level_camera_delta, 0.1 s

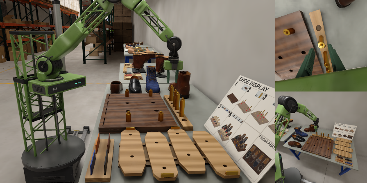R 223 321 1262, 0 100 0, 100 0 7, 40. Base. Camera 467, 0 29 96, 100 -1 0

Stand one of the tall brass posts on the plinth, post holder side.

R500511499500500500500 B500500500
